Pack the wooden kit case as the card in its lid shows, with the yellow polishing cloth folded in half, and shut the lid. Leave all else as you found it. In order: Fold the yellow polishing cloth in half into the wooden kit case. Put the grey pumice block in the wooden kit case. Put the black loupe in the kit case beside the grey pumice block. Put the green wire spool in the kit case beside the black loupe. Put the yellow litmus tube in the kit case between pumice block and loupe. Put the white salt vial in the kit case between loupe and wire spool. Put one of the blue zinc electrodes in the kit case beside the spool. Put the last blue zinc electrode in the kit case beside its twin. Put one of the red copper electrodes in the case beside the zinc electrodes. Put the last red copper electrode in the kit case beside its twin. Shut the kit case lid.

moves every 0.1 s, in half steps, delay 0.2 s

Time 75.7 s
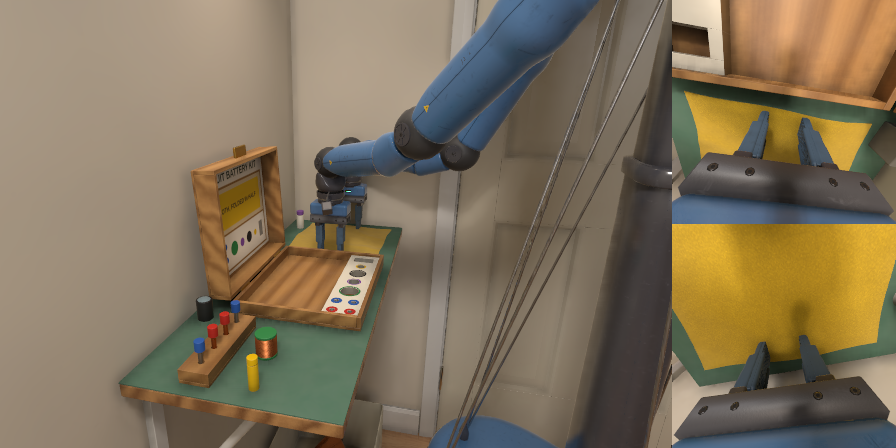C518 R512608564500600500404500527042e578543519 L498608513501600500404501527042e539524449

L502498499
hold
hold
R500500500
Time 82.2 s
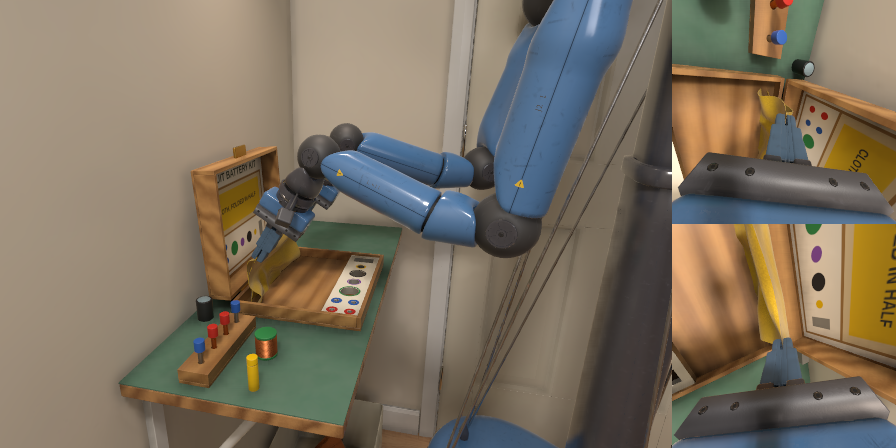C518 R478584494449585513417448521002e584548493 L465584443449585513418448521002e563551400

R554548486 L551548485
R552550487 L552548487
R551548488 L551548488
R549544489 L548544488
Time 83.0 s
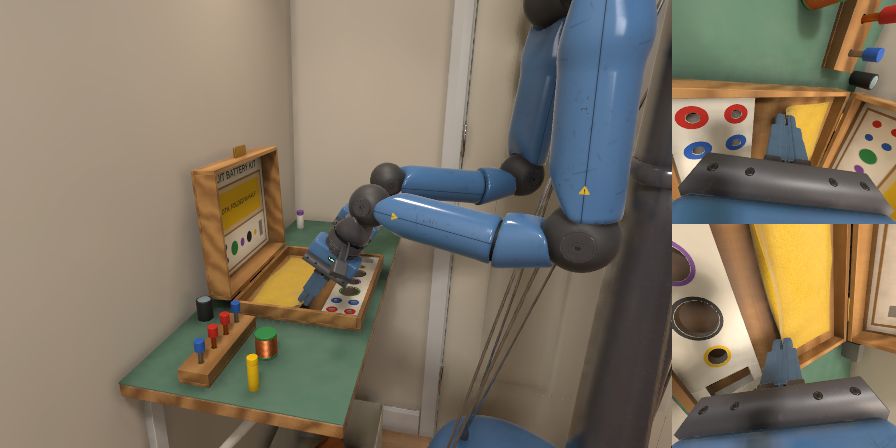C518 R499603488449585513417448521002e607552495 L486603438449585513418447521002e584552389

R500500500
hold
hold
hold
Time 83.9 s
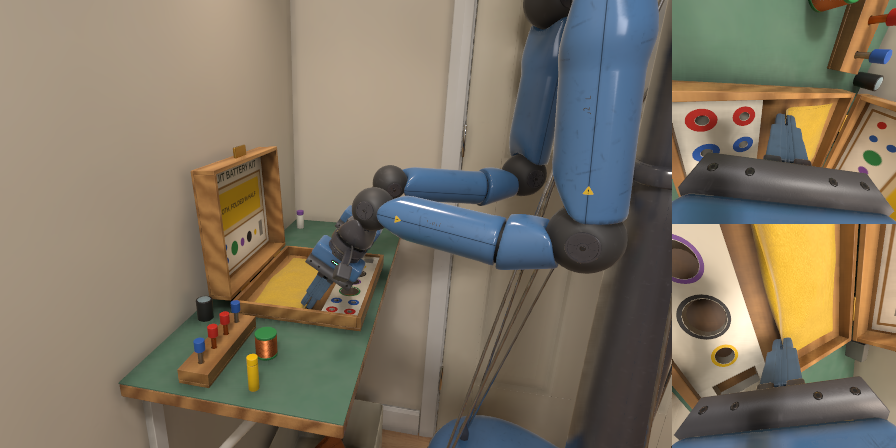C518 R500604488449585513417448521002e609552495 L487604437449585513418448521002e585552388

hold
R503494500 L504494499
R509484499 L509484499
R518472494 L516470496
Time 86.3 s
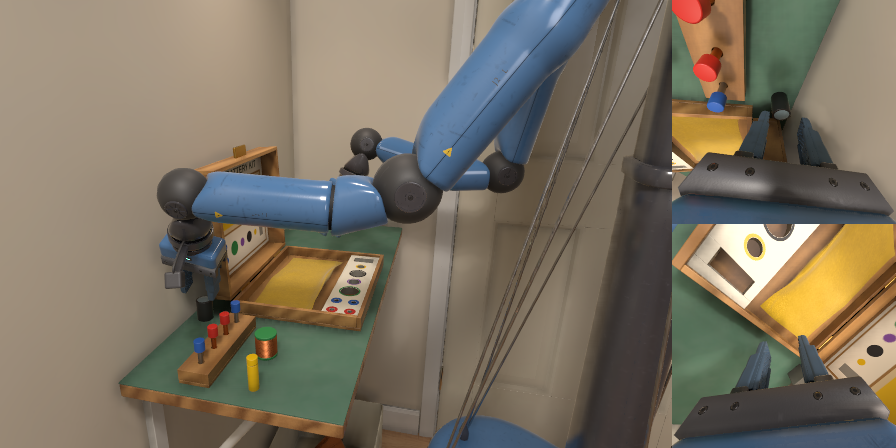C518 R496590499463592491436468430040e596551497 L439593429489589544403480516041e525537397

R486500515510466493500
R486500515510466493500
R486500515511466495500
R484500516509464499500
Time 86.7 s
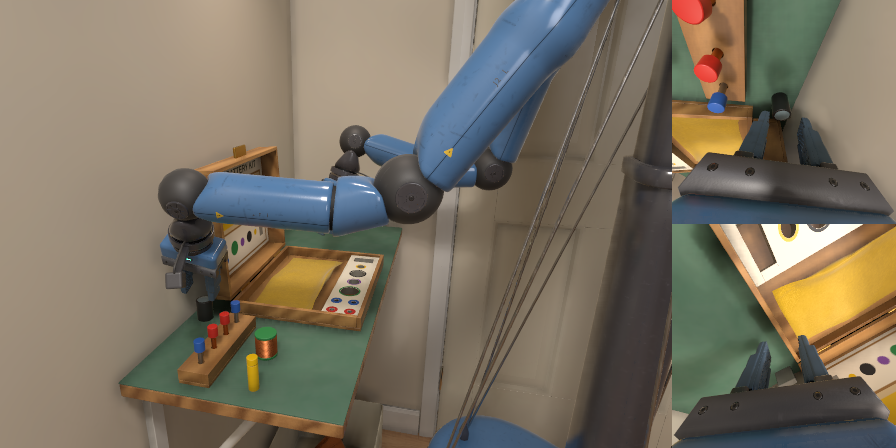C518 R493591503470595489457476413040e589550499 L439593429488589544403480516041e525537397

R484500516507464503500
R482500516507466507500
R479500512507466510500
R479500512507466510500
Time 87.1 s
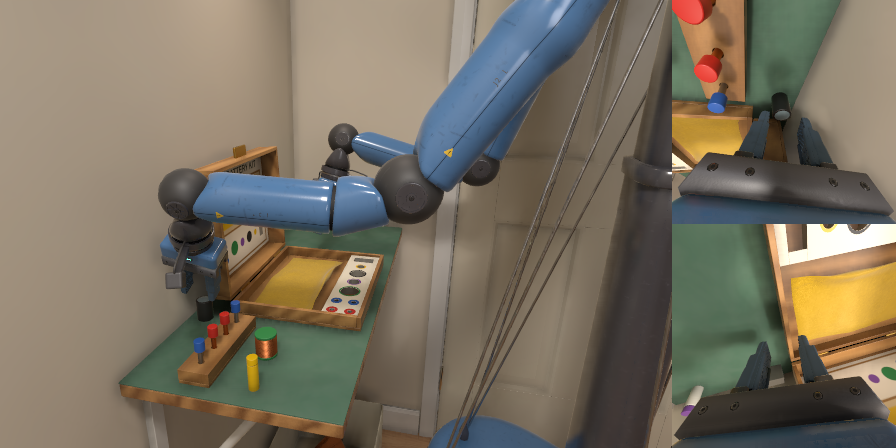C518 R490591506474596488482483403040e583548500 L439593429488589544403480516041e525538397

R479500515507466510500
R478502514506464508500
R478502514506464508500
R476500515505466511500
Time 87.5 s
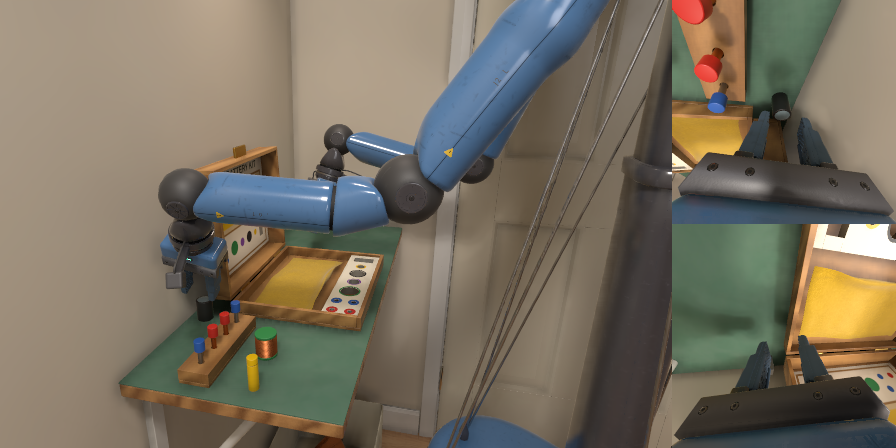C518 R485591509471595486509488401040e580547502 L439593429488589544403480516041e525538397

R475500513505466511500
R475500513507464510500
R475502513507464510500
R475502513507466510500
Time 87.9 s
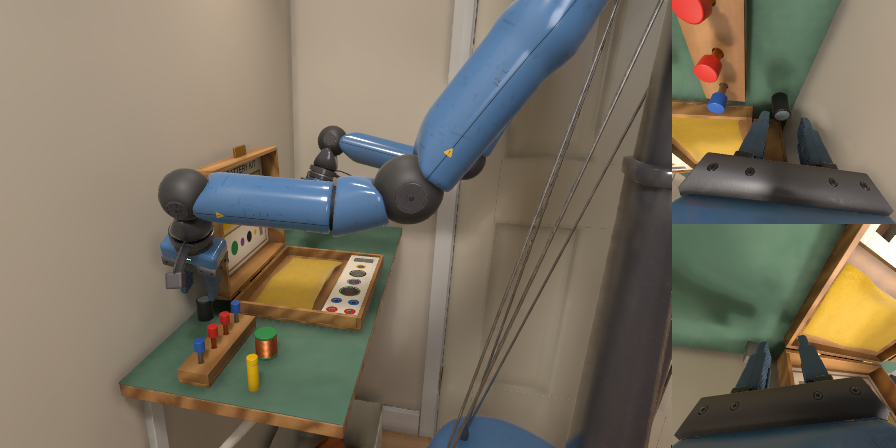C518 R480592512468593482536494407040e576545504 L439593429488589544403480516041e525538397

R475500513507466510500
R475500513507466510500
R474502511504464509500
R472502513504464509500
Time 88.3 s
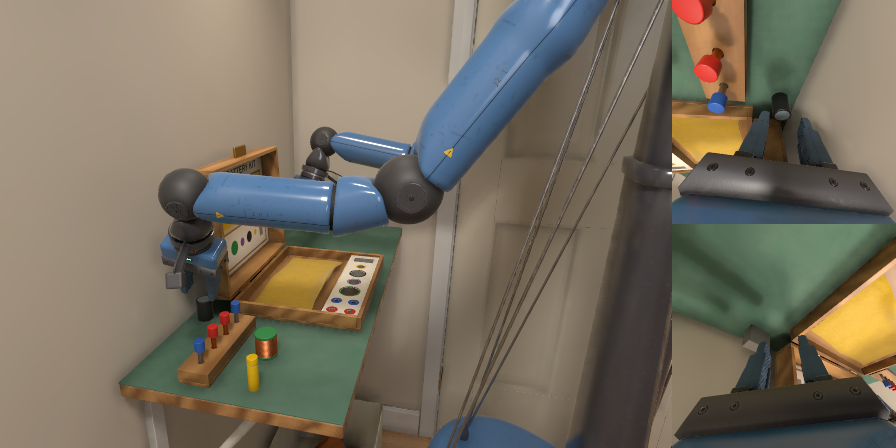C518 R474592515467592478560502420040e570542507 L439593429488589544403480516041e525538397

R471502514507466510500
R472502513507466510500
R475500510507466510500
R477500509507466510500
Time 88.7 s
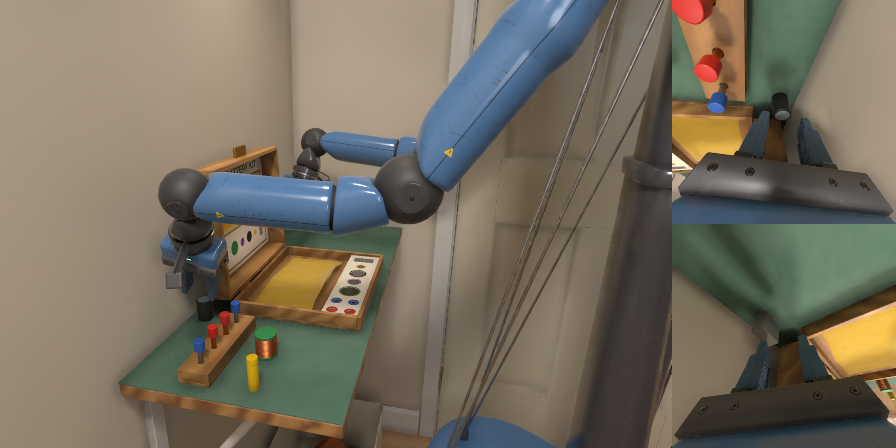C518 R468593518468591473579510439040e563537510 L439593429488589544403480516041e525538397

R479502508506468508500
R485500506505478506500
hold
hold
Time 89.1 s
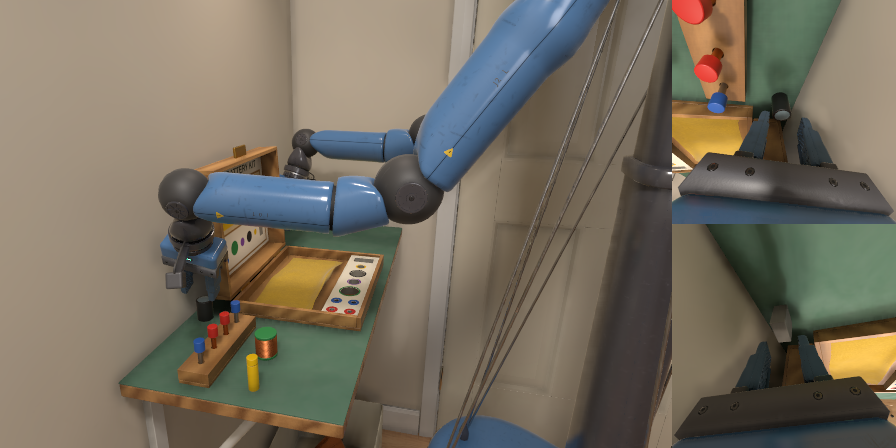C518 R462594520469590469591518462040e556531514 L439593429488589544403480516041e525538397

R502498499500500500500
hold
hold
R500510503500498500500
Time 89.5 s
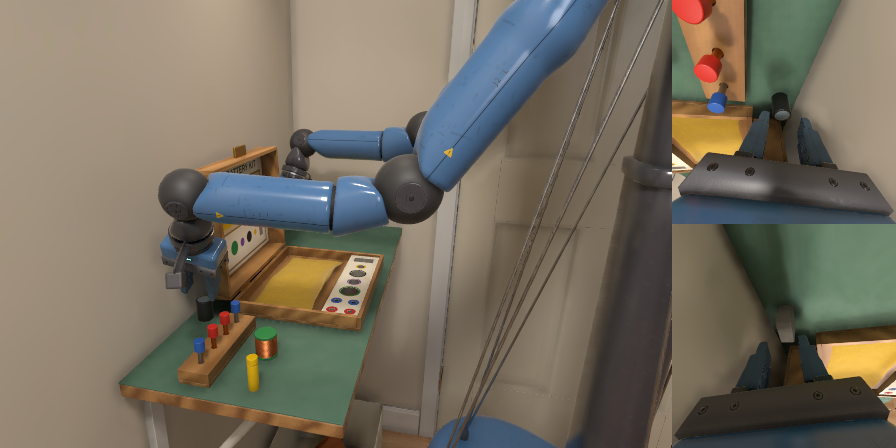C518 R462594520469590468592520466040e555530514 L439593429488589544403480516041e525538397

R500520503
R500528503
R501534502
R500528500
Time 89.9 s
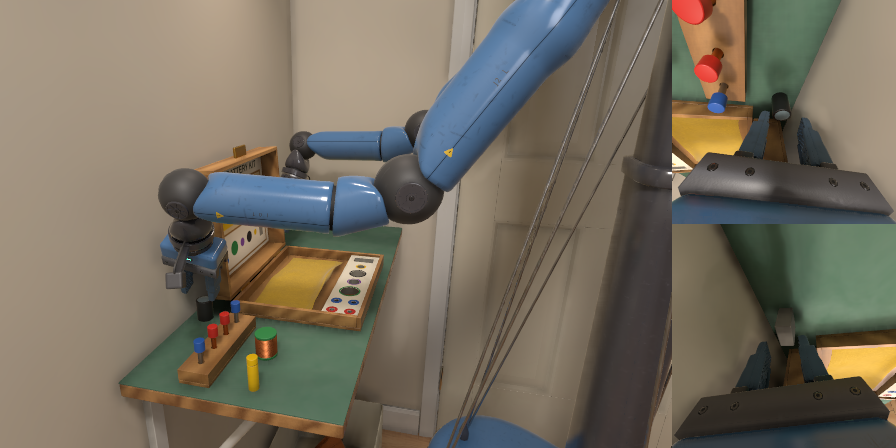C518 R461596521469590468592520467040e554530515 L439593429488589544403480516041e525538397

R500514500
R500504500
hold
hold
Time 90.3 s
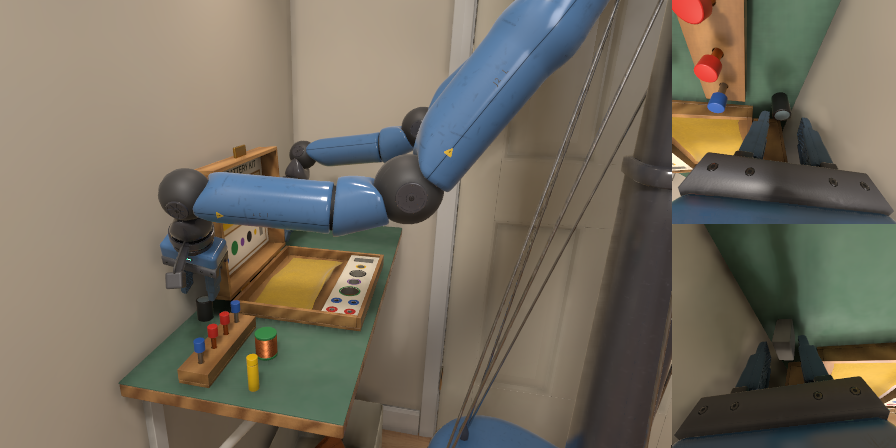C518 R461601521469590468592520467040e553528515 L439593429488589544403480516041e525538397

R500500500500498500460
hold
hold
hold
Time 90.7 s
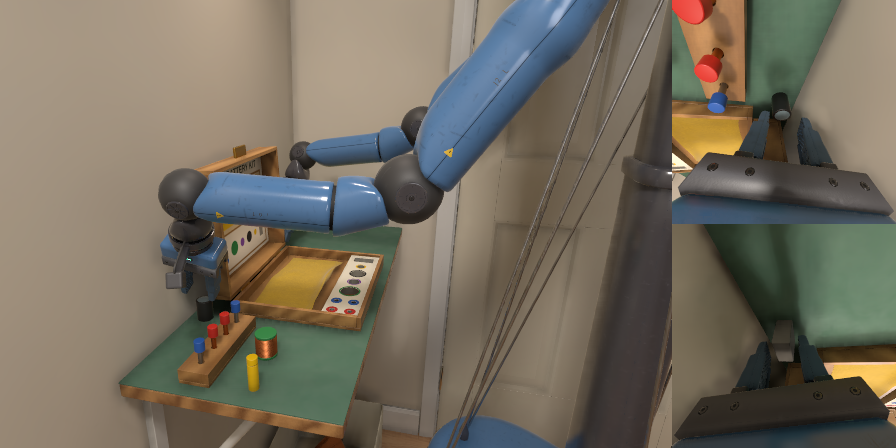C518 R461602521470590468593520468040e552528515 L439593429488589544403480516041e525538397

hold
hold
R502496499500502500500
R504478499500506500500
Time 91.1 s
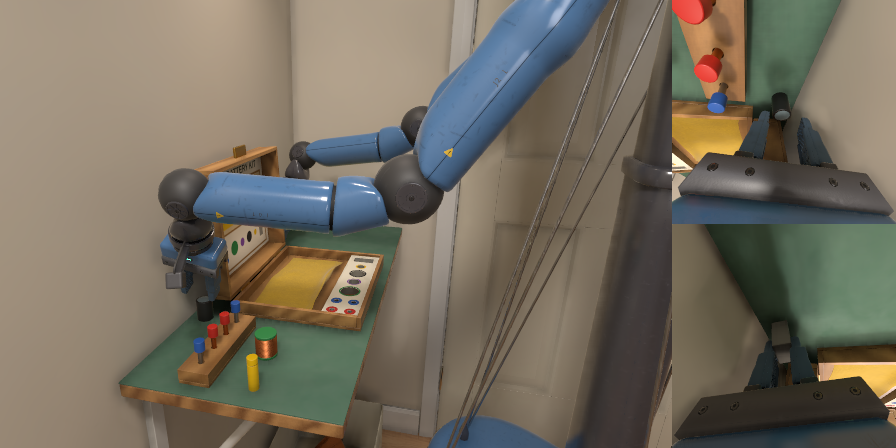C518 R461602521470590468593520468021e552528515 L439593429488589544403480516041e525538397

R510458500501512502500
R524456500501524504500
R540462498501532504500
R548470498502536503500
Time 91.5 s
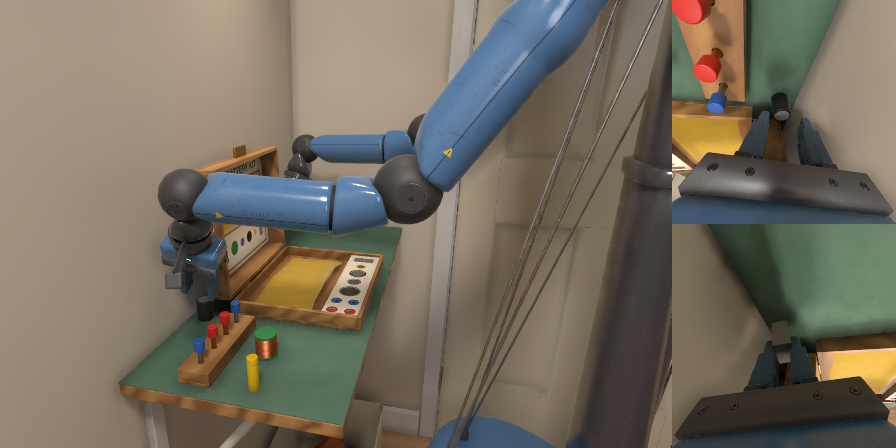C518 R463596521467590471590521461021e556531514 L439593429489589544403480516041e525538397

R546478496502536503500
R546486492501536504500
R545488487501536504500
R546490482502536503500
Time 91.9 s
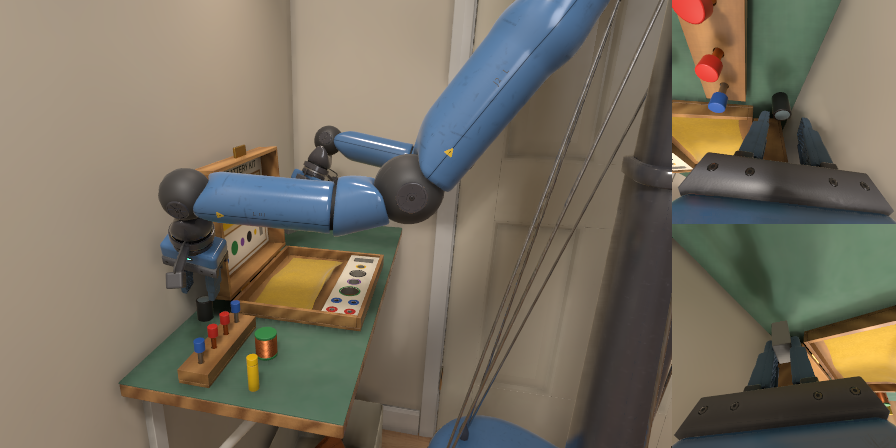C518 R473590520457589482575524439021e572543508 L439593429488589544403480516041e525537397

R548492475502536503500
R553492467502536503500
R557494459502536503500
R559496452501536504500
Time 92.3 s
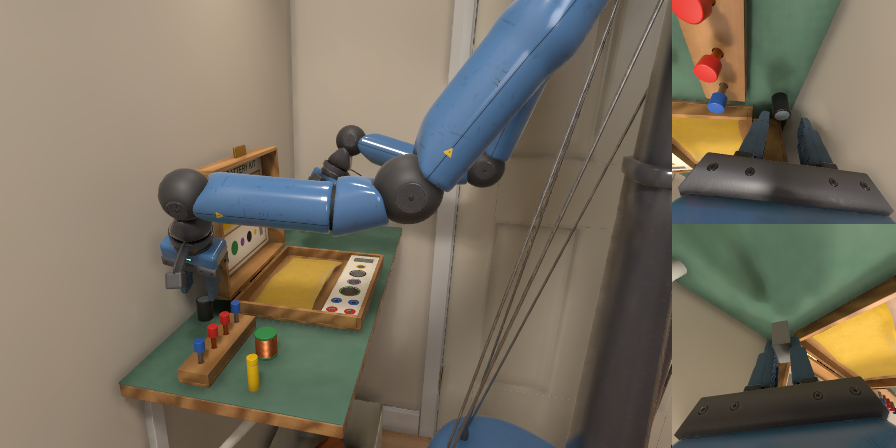C518 R484588516452587496555527421021e587549501 L439593429489589544403480516041e525537397

R560498447501536504500
R557498449502536503500
R552500453502536503500
R549500455501536504500
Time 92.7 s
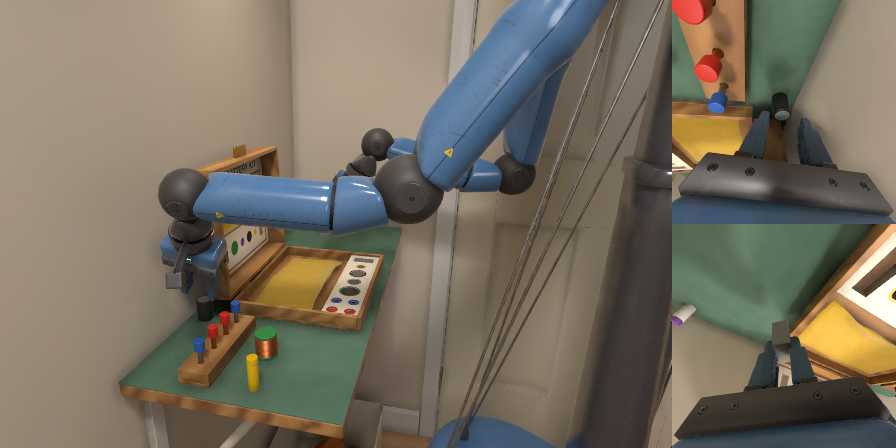C518 R497587505450586512530530409021e603552496 L439593429488589544403480516041e525537397

R550500457500536503500
R550500457500536503500
R547502456502538503500
R542512462502538503500
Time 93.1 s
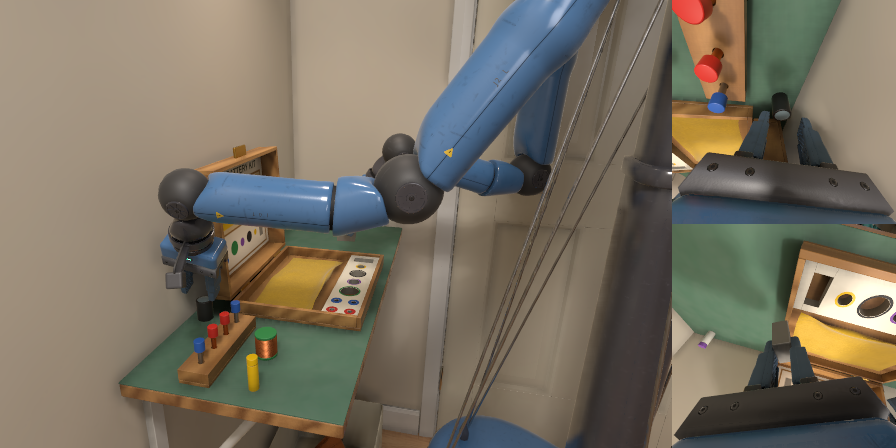C518 R508587495453584526503531405021e612552496 L439593429488589544403480516041e525537397

R535522473502534503500
R520530483500522503500
R508530494498512501500
R503518500
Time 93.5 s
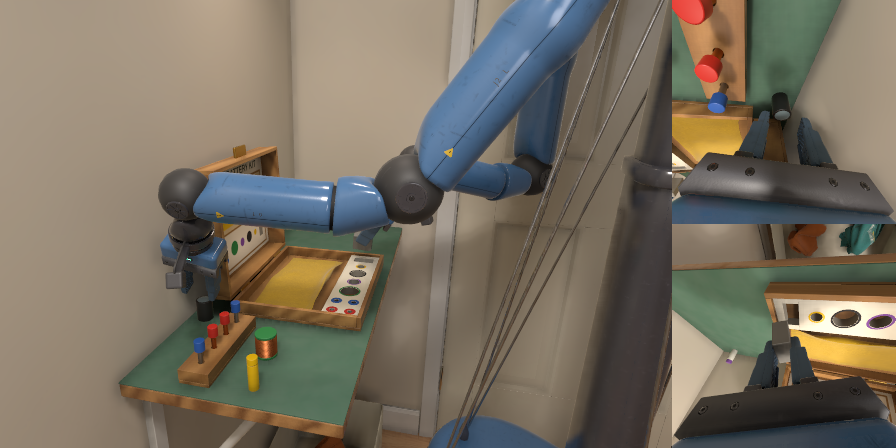C518 R516590487459582540478533408021e613552496 L439593429488589544403480516041e525538397

R502506499
hold
hold
hold
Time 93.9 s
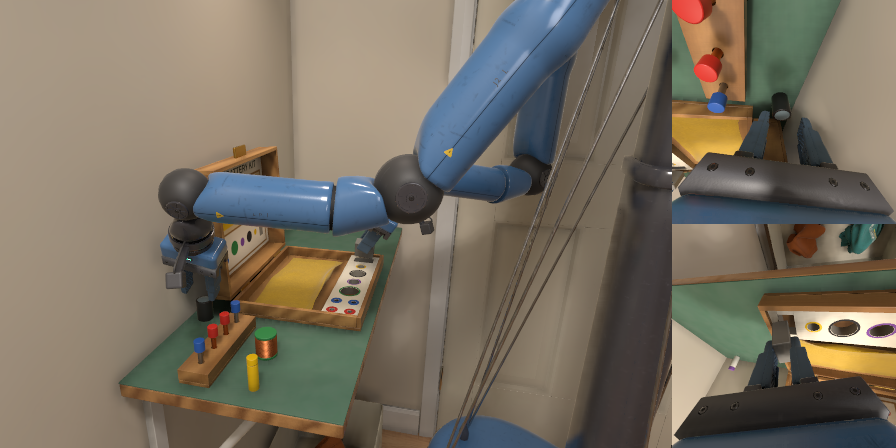C518 R517594487460582540474532409021e613552496 L439593429488589544403480516041e525538397

R498500501491498501500
R498502501485498503500
R500504500481498504500
R500504500482498506500
R500504500490498503500
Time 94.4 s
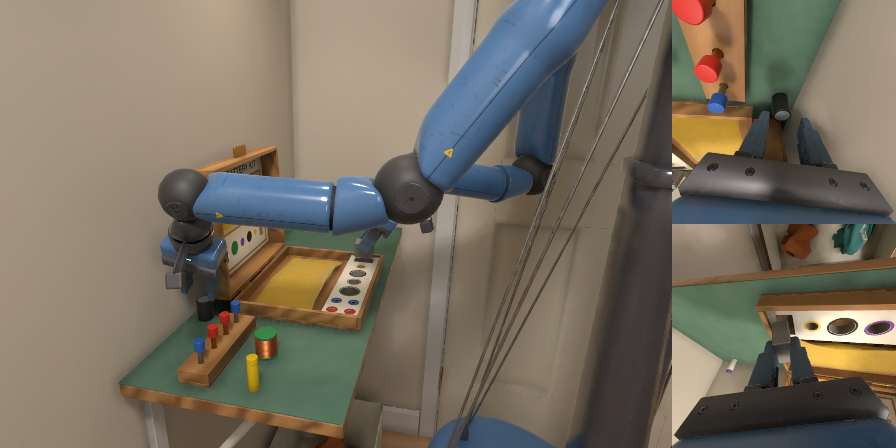C518 R517594487459584535475527407021e615552497 L439593429488589544403480516041e525538397

R502504499
R500504497
R500504497
R504504495
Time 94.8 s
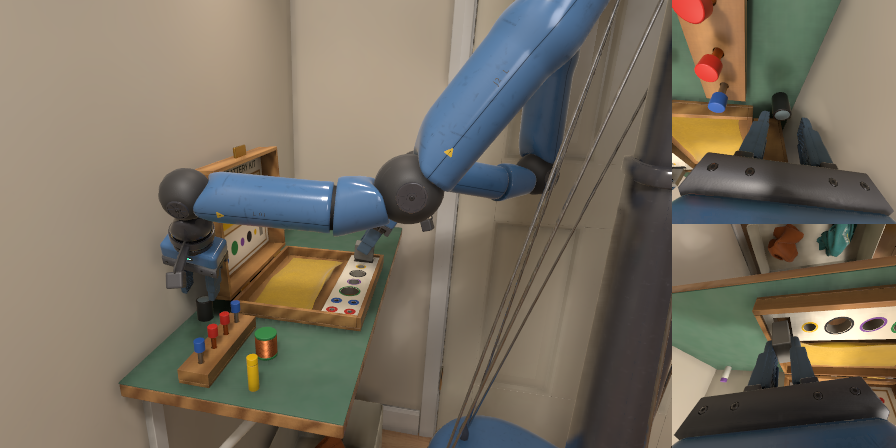C518 R517595487457586527476518405021e617552498 L439593429488589544403480516041e525538397

R505504494
R505504496
R503508498496500498500
R503512500490500497500 L500500500
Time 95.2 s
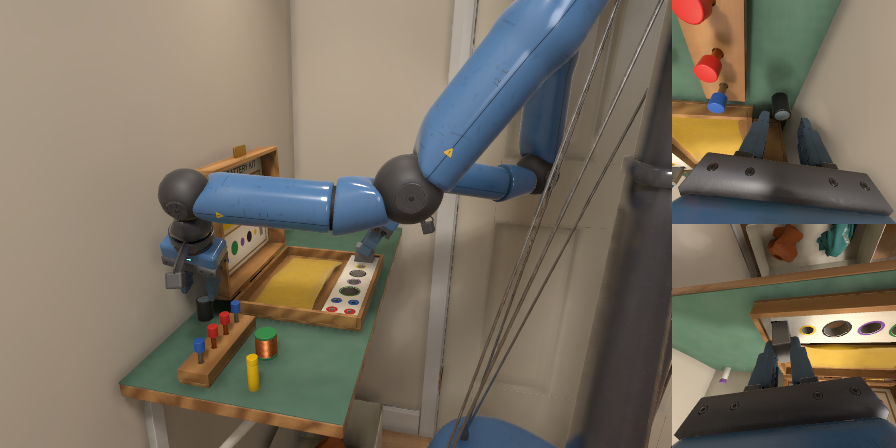C518 R517596486456586528476518405021e617552498 L439593429488589544403480516041e525537397

R501512502485500496500
R501510502484500494500
R501510502485502496500
R500510503485500496500
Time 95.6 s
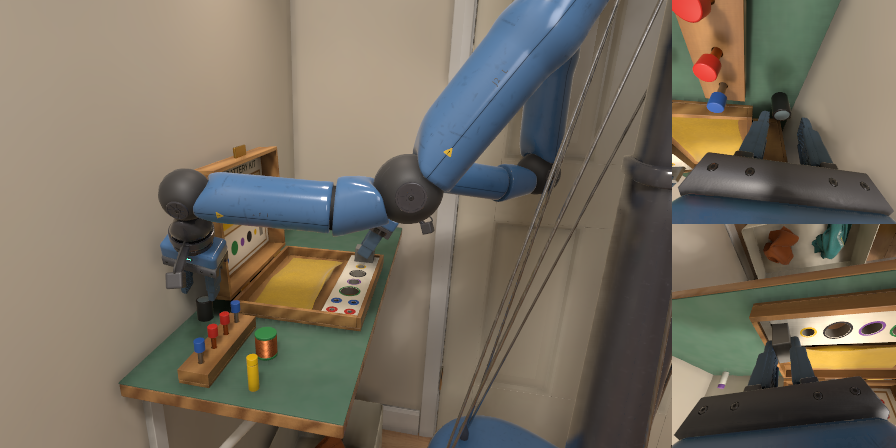C518 R517597487457587523476513404021e618552498 L439593429488589544403480516041e525537398

R500508503482500496500
R500504503488500497500
hold
hold
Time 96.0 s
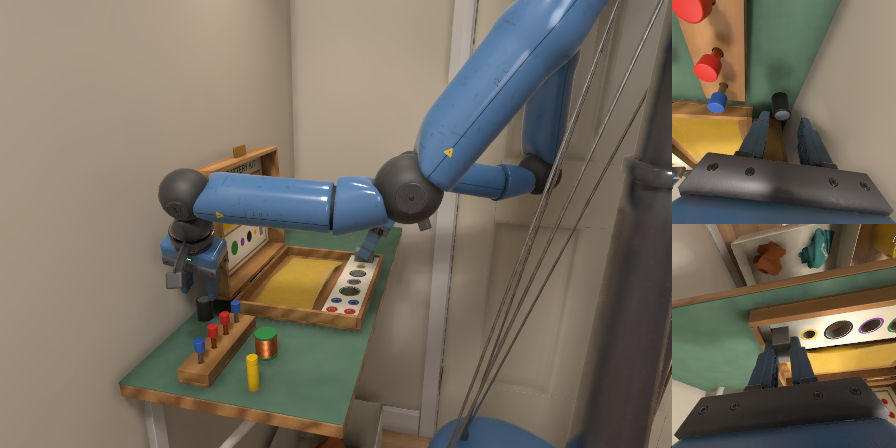C518 R517599487460591512476502403021e618552497 L439593429488589544403480516041e525537397

R500500500500500500510
R500500500500500500508
hold
hold
R501498502
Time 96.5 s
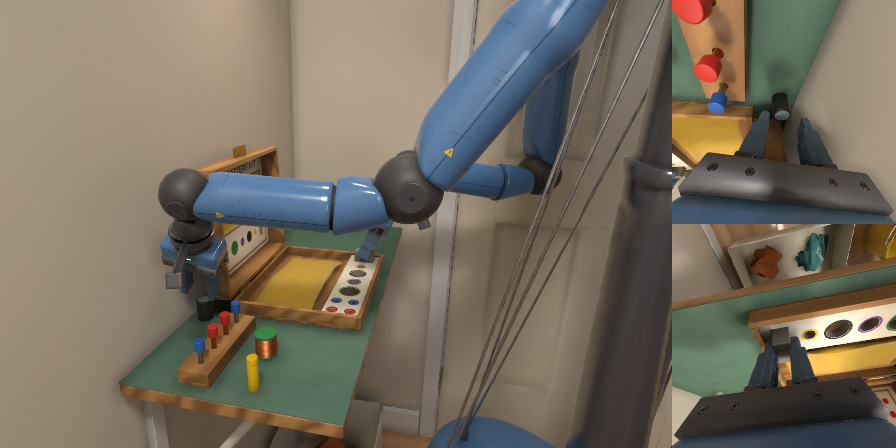C518 R517600488461591510476500403021e618552497 L439593429488589544403480516041e525537397

R501480502
R498454504500500500509
R482452530
R464466566499500498500
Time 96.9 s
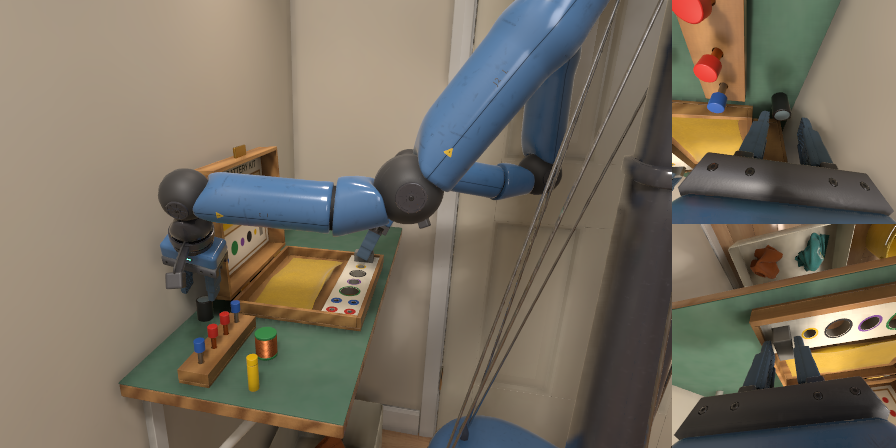C518 R517598488461591510476500403029e618552497 L439593429488589544403480516041e525537397

R452484587
R447496595500500497500
R447500597500500497500
R447500597500502497500
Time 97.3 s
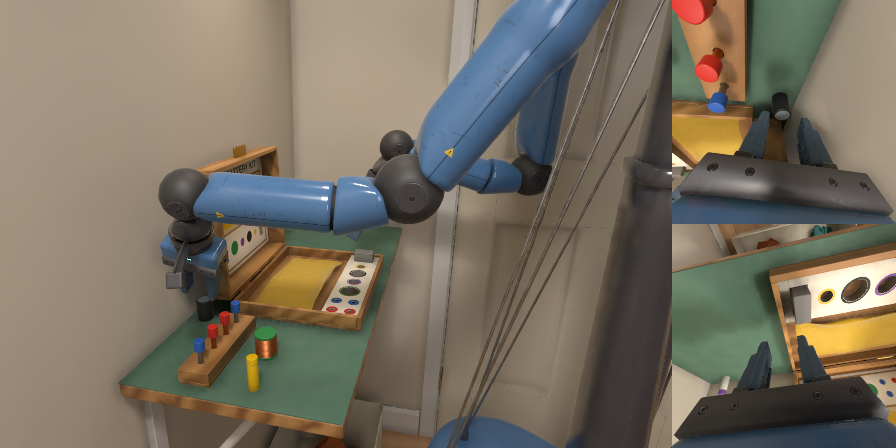C518 R510590500461592509476499403038e611552496 L439593429488589544403480516041e525537397

R447500595500502497500
R447500595500500497500
R447500595
R446500596500500497500
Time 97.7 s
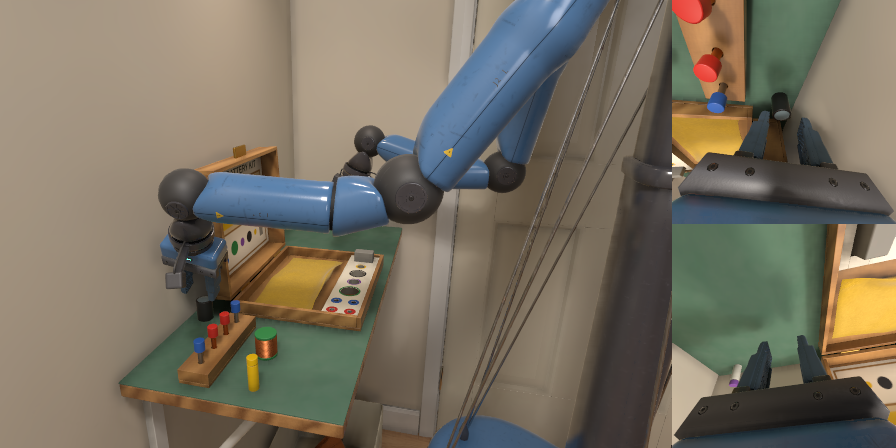C518 R498591521464593509476500403038e596551499 L439593429488589544403480516041e525537397

R446500596
R447500595
R449500593499502498500
R451500589
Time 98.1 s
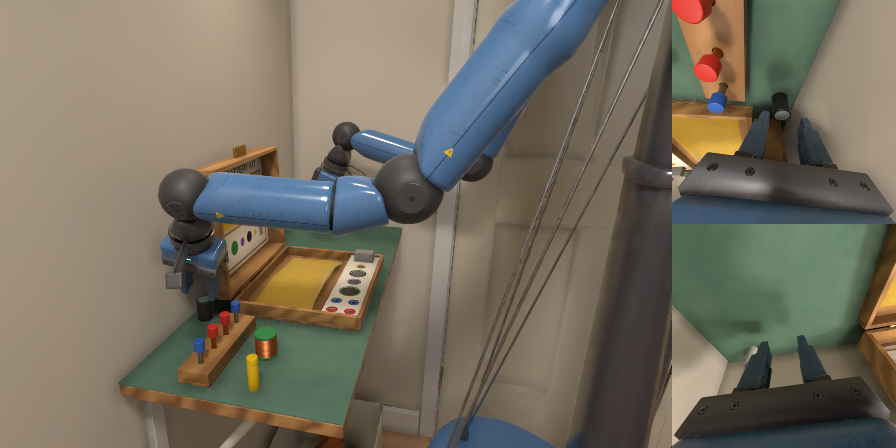C518 R486591543465593508476500403038e580546508 L439593429488589544403480516041e525537397

R461500572502500499500
R475500548
R486498522
hold
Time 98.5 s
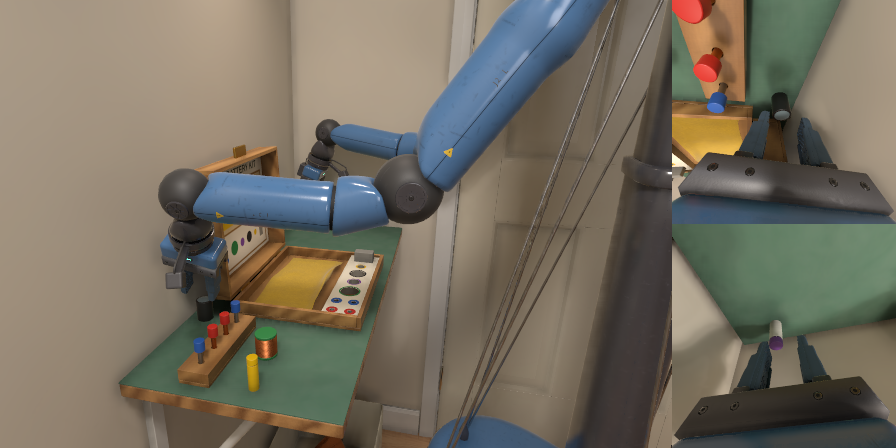C518 R476591562467594508476500403038e566537520 L439593429488589544403480516041e525537397

R502498499500500500500
hold
R500500500
L500506500
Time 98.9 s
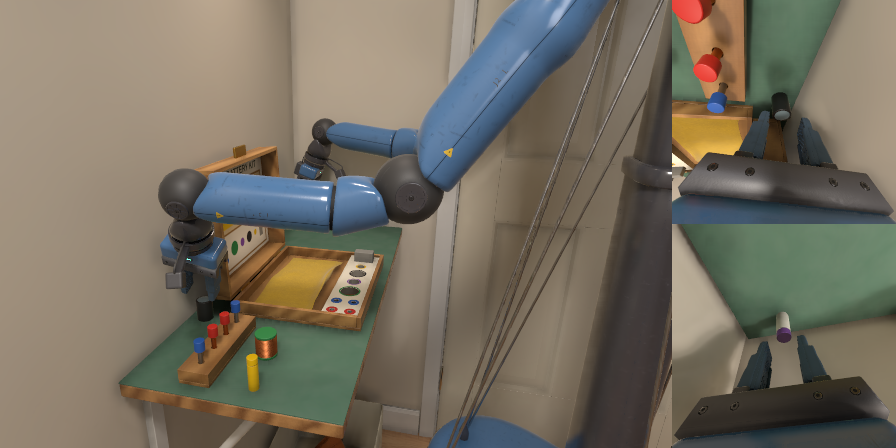C518 R474591565467594508476500403038e564534522 L439593429488589544403480516041e525537397

L501514502499500498500
L501526504
L498536511
L498534511
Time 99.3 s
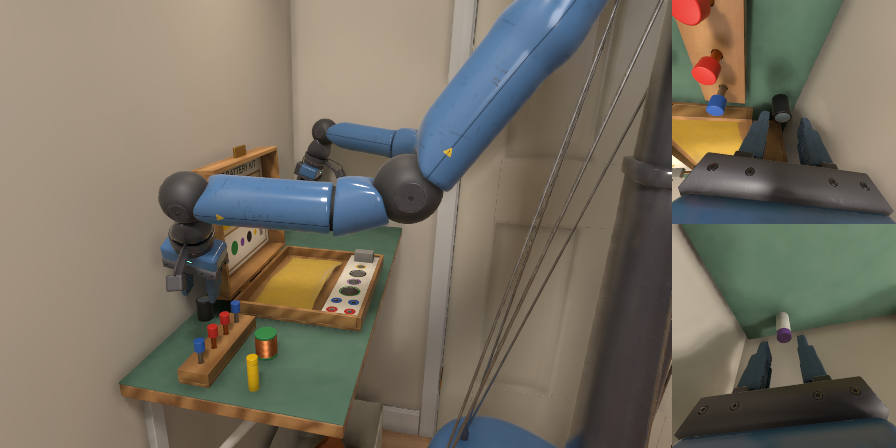C518 R474591565467594508476500403038e564534522 L439595429489589543403480516041e525537398

L497520507
L500508503
L501502502
hold
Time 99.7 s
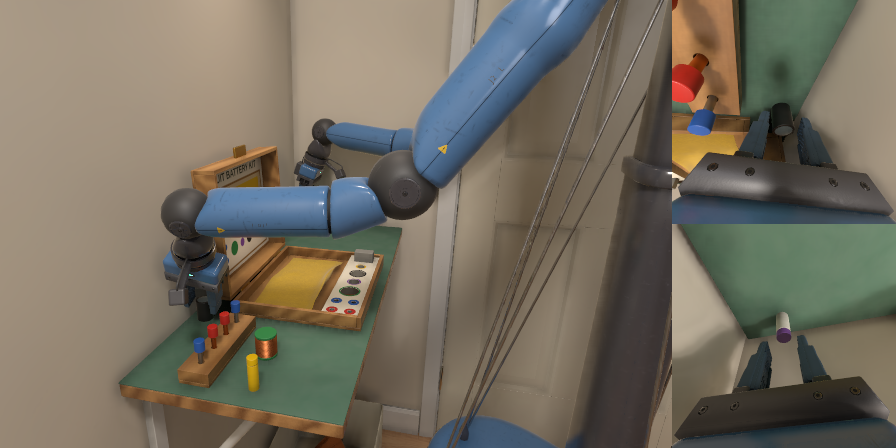C518 R474591565467594508476500403038e564534522 L438602431489589543403481516041e523536398

L500498500500498500460
hold
L500500500
hold
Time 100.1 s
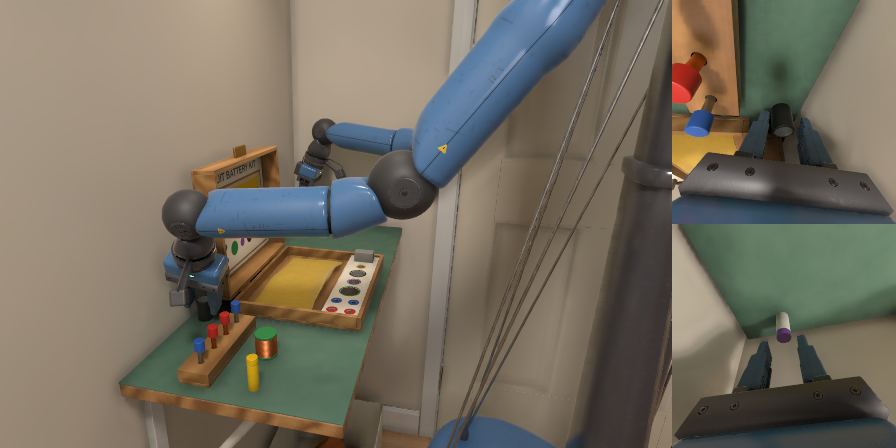C518 R474591565467594508476500403038e564534522 L438602431489589543403480515041e524536399

hold
hold
L500494500
L502470496500498500500
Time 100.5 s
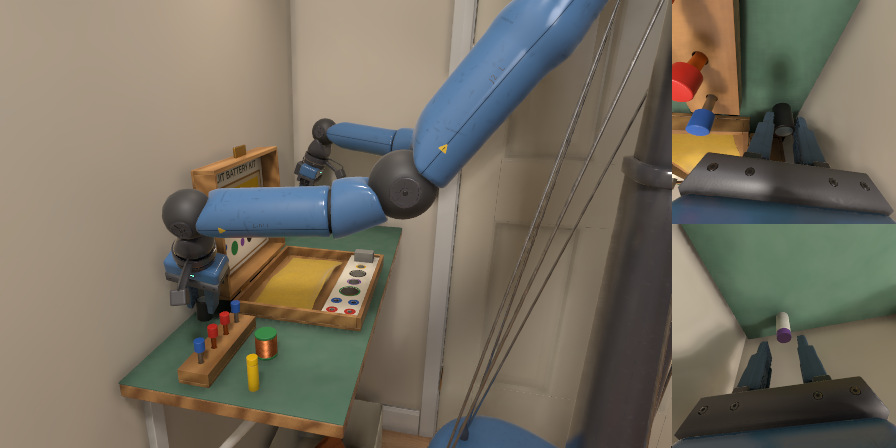C518 R474591565467594508476500403038e564534522 L439602431489589543403481515029e524536399

L506448488498494501500
L518434470500484500500
L534436458502474499500
L553454471502468499500
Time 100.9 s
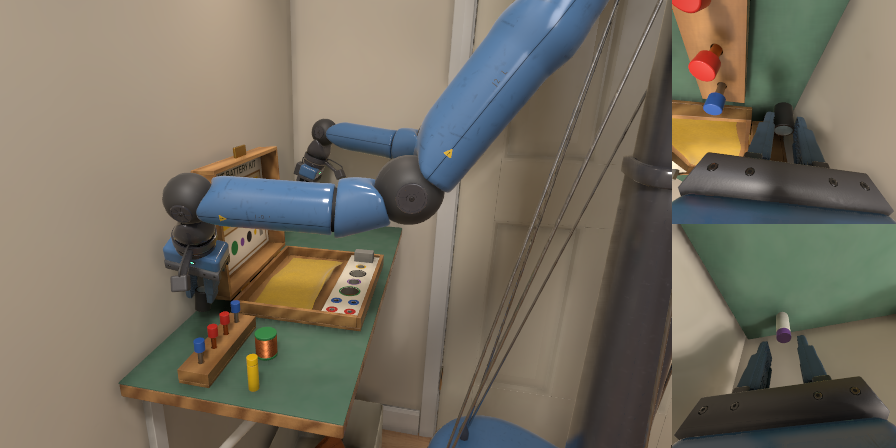C518 R474591565467594508476500403038e564534522 L439594429487590542403480512028e526538398

L571472496500466497500
L582484525500470497500
L587492546500474497500
L588498557502478499500
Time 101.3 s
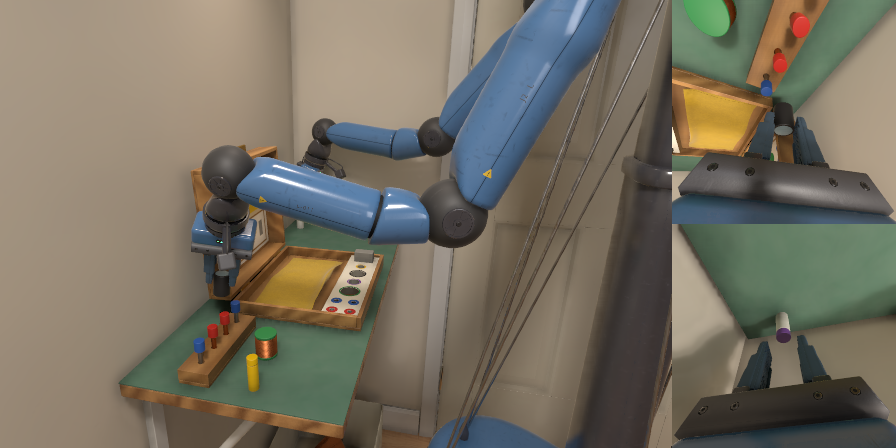C518 R474591565467594508476500403038e564534522 L452585425478590538403481488028e541546396

L586500561502478499500
L584500562500476497500
L584500562502476499500
L583500561502476499500
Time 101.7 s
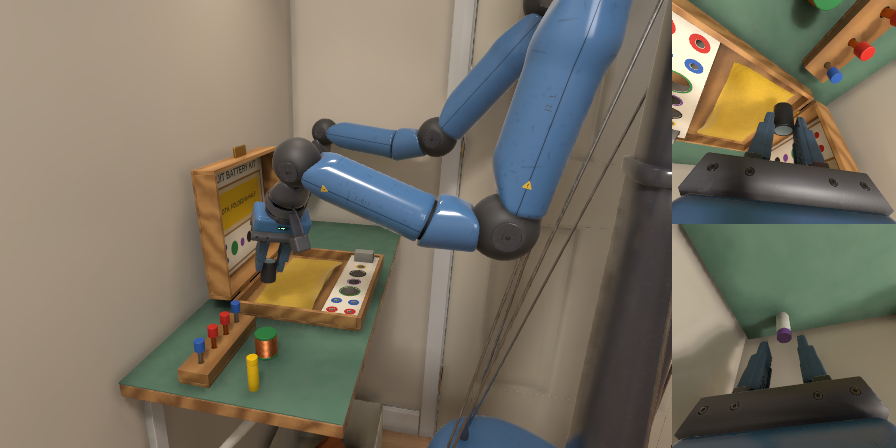C518 R474591565467594508476500403038e564534522 L472584438472590534406482470028e561551398

L583500561502474499500
L584500562500474497500
L584500562502474496500
L583500561503474498500
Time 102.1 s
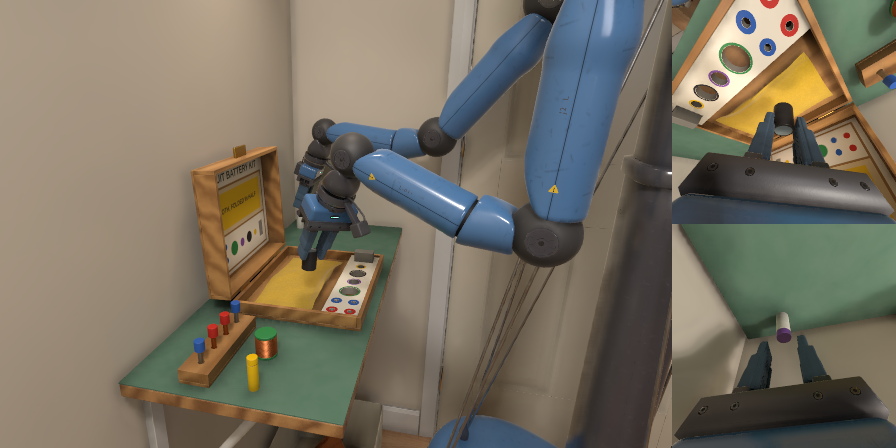C518 R474591565467594508476500403038e564534522 L490584451466590528414483452028e574552395

L579508559502474499500
L568530550500474497500
L551548537500476497500
L530546521502486499500
